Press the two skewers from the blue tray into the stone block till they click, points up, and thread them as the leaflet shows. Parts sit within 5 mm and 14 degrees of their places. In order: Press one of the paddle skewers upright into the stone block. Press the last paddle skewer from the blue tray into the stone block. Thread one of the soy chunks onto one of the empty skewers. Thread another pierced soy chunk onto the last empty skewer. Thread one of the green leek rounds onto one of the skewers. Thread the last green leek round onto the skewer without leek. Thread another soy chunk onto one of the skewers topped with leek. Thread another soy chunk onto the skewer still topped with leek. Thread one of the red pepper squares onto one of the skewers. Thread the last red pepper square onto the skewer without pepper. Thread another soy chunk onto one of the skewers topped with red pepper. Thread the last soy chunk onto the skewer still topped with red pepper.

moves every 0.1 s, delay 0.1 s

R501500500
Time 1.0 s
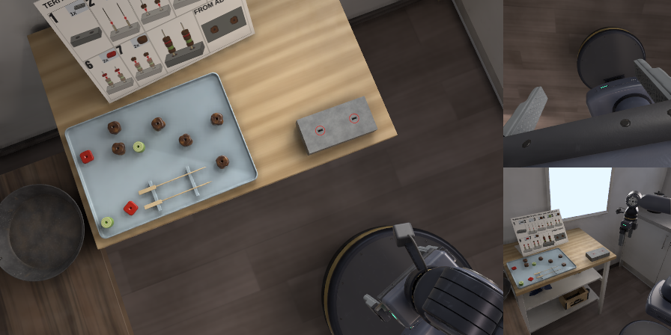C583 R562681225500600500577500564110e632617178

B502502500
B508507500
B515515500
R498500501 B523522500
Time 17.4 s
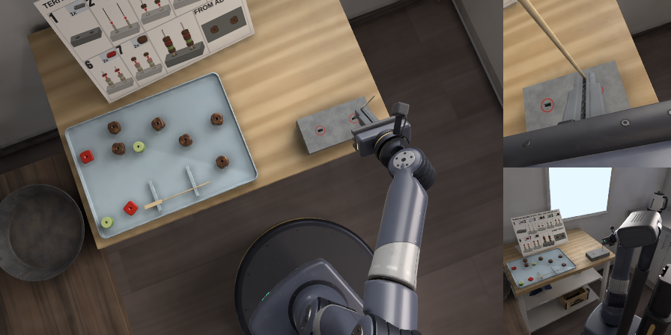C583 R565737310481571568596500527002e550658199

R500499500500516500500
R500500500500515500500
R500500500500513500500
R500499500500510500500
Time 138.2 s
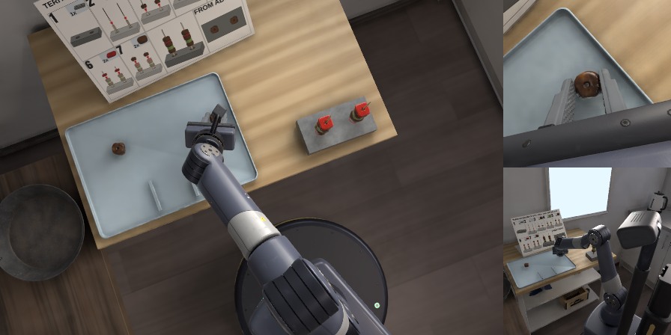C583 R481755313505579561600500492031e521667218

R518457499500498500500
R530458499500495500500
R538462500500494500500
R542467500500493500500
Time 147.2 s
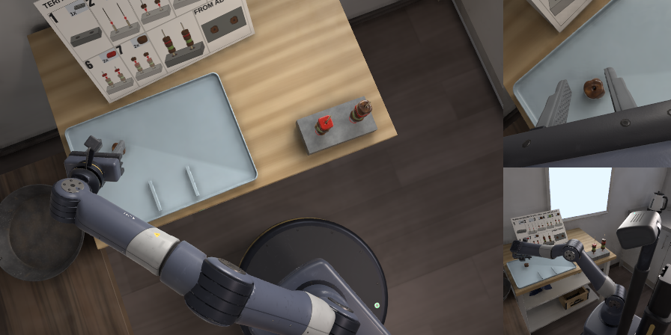C583 R418746296505579561600500492044e488685218

hold
hold
R501503500
R501508500
R501515500
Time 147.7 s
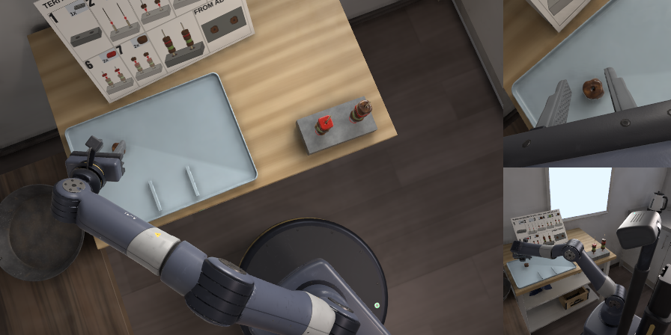C583 R418748296505579561600500492044e488685218

R501520499
R501520500
R502516500
R502512500
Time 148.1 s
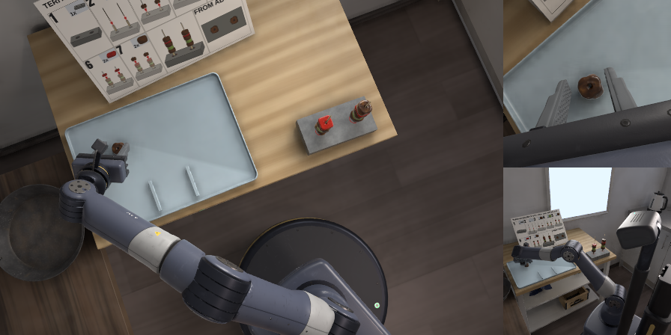C583 R418756296505579561600500492044e486687219

R501509499
R501505499
hold
hold
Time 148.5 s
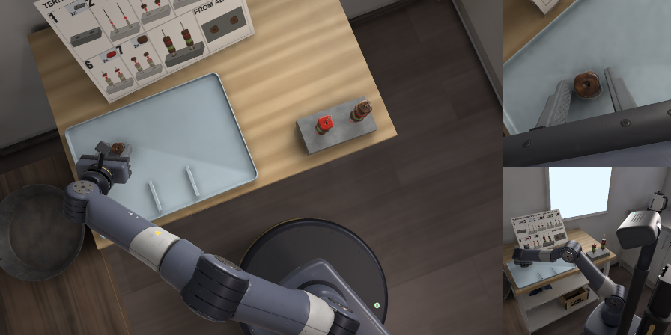C583 R419760296505579561600500492044e486688219

R501499500500500500484
hold
hold
hold
hold
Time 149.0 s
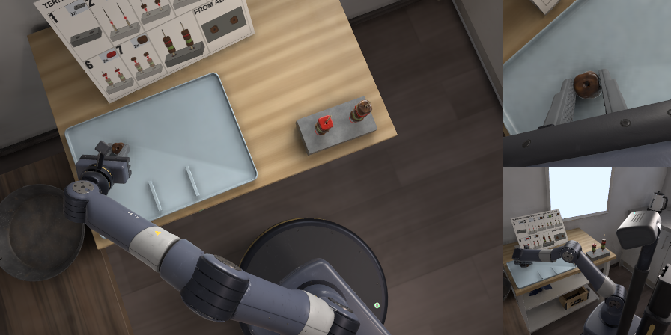C583 R418760296505579561600500492031e485688219

R501498500500500500496
hold
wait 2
R502493500
R502484500
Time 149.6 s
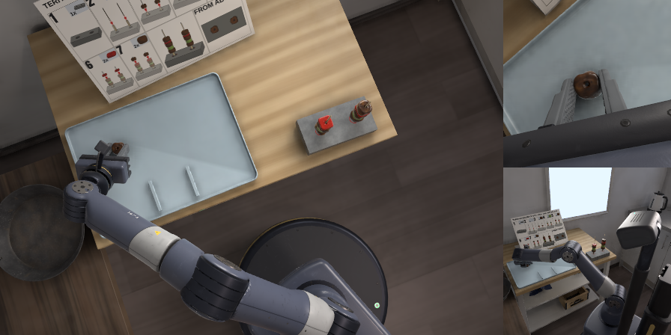C583 R418759296505579561600499492031e485688219

R504471500
R510461500
R523457502500499501500
R535461503500497500500
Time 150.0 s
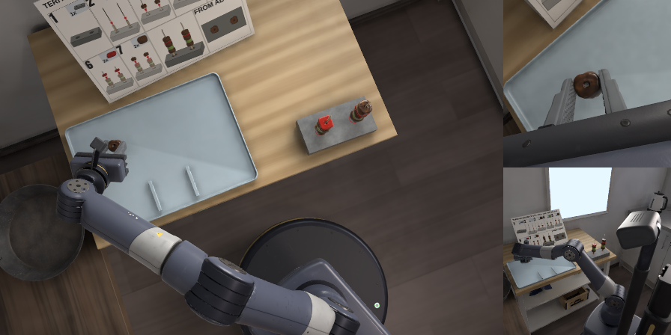C583 R420748296505579561600500492031e489684218

R544467504500496500500
R548473504500496500500
R551476504500495500500
R551479504499494500500
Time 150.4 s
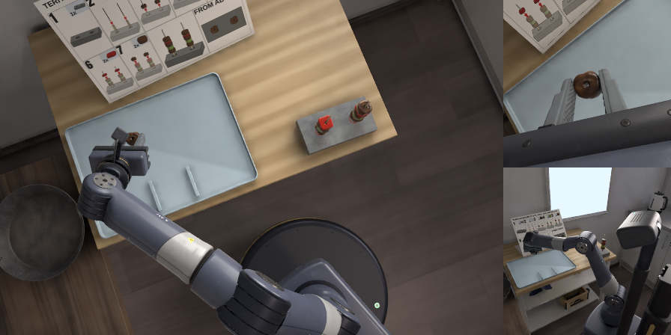C583 R438734297501579562600500497031e505671213

R551482504499495500500
R551484504500495499500
R552484504500495499500
R552483504500495500500
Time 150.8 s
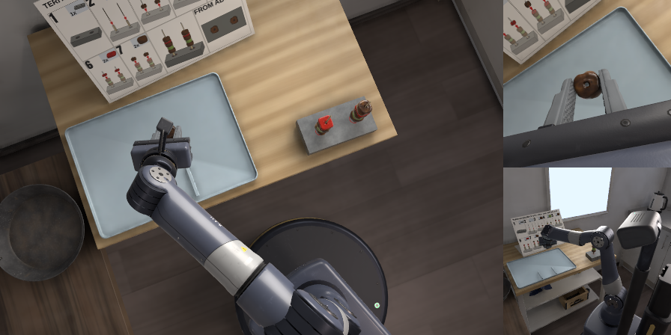C583 R460726299496579561600500506031e523662206

R551484504500495500500
R553484504500494500500
R552484504500494500500
R552484504500495499500
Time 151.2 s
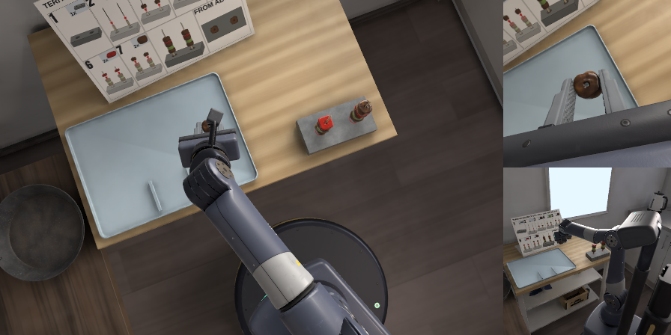C583 R483719300490579561599500515031e537658197

R552486504500495499500
R552487504500495500500
R553487505500495500500
R553489505500495499500
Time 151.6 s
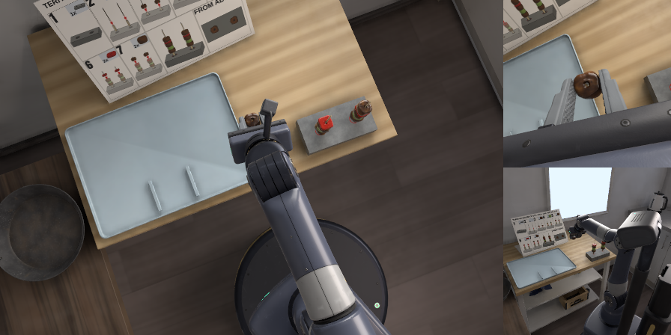C583 R506712301485579560597501523031e544657188

R552492504500495499500
R553494504500496499500
R551497504500497499500
R544499504
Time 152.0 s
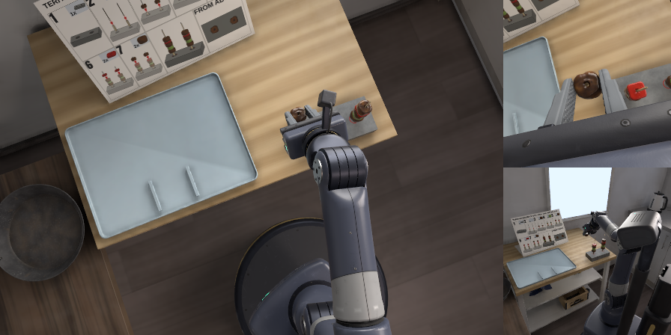C583 R529708303481579559595501531031e545657184

R533501503
R519502502
R509502501
hold
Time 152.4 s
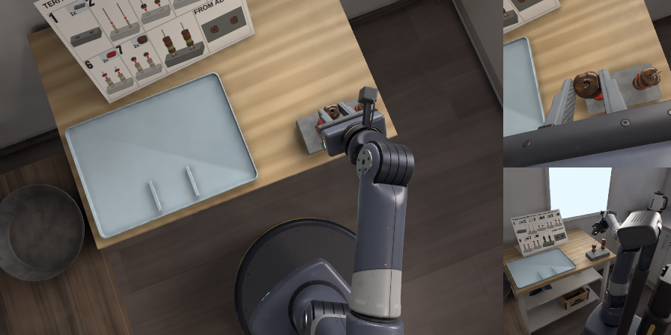C583 R544709304480579558595500532031e545657186

hold
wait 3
R499501500
hold
hold
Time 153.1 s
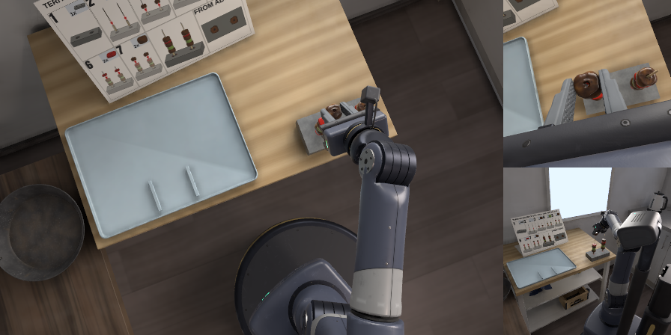C583 R544709304481579558595500532031e545657186

hold
R500505500
R500510500
R500514500
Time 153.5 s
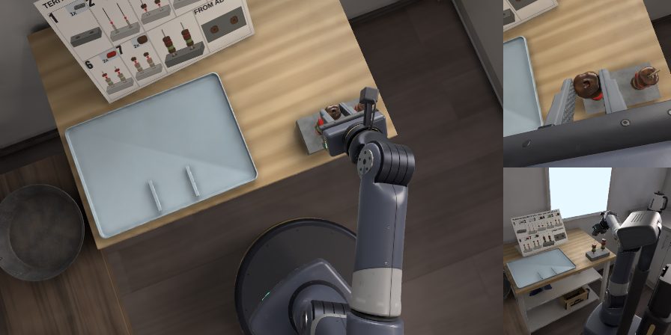C583 R544711304481579558595500532031e545657186

R500517500
R500523500
R500528500
R500527500
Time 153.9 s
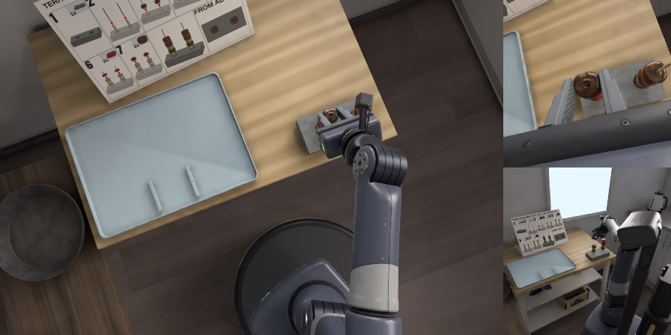C583 R544720304481579558595500532031e545657187

R500523499
R500517499
R500511500
R500505500
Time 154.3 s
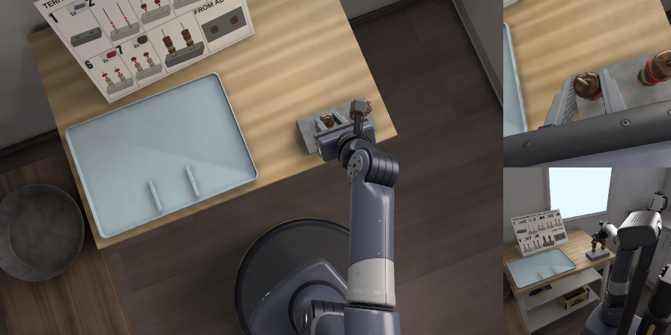C583 R544729304481579558595500532031e545657189

R500502500
hold
hold
R500500500
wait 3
R500500500500500500515
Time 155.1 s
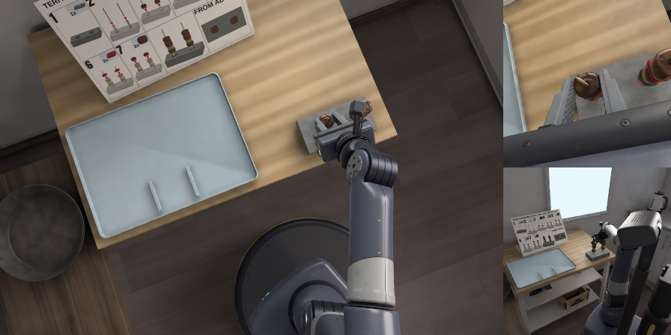C583 R544729304481579558595500532031e545657190

R500500500500500500509
hold
hold
R501498499
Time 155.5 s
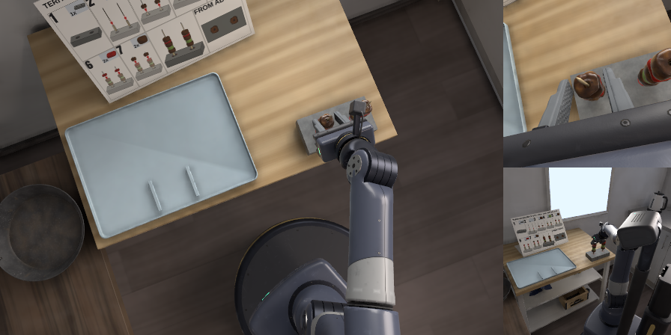C583 R544729304481579558595500532040e545657190

R502494496
R503487490
R506477482
R510470474500500500530
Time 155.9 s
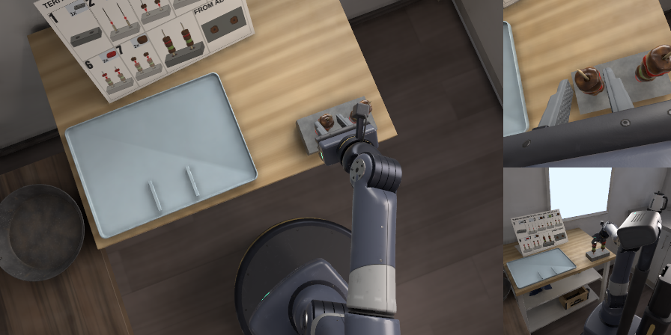C583 R545725301481579558595500532040e545657187

R513469466
R514473461
R516478456
R516485455
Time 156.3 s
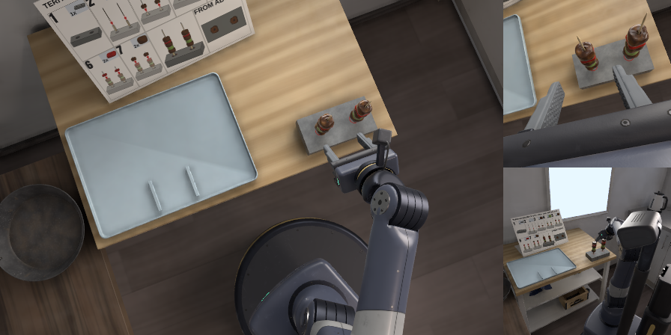C583 R550712285481578559595500532067e541659171

R513491465
R506497484
hold
hold
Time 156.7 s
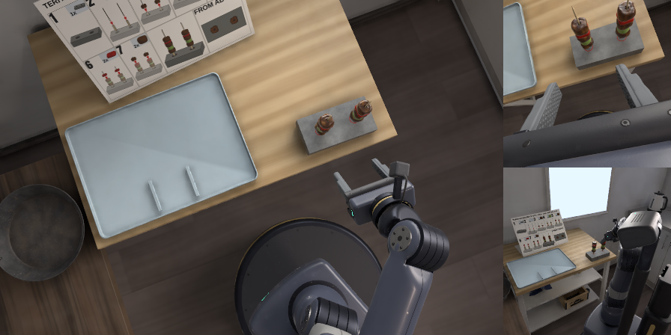C583 R554709273480578559595500532070e535662160

hold
R500500500
hold
hold
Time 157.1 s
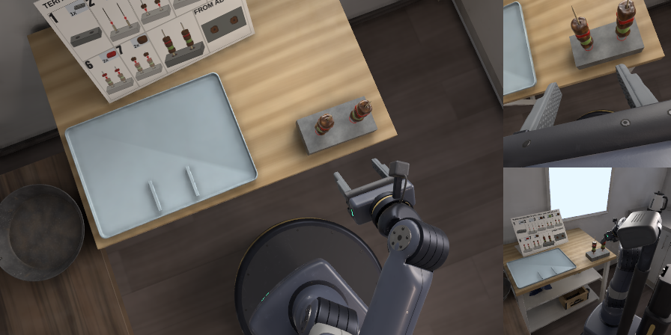C583 R554709273481579559595500532070e535662160

hold
hold
hold
hold
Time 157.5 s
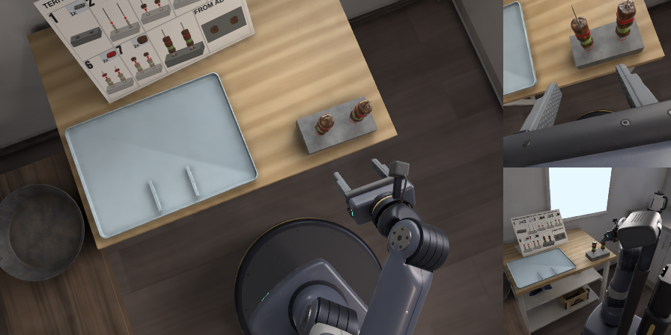C583 R554709273481579559595500532070e535662160

done
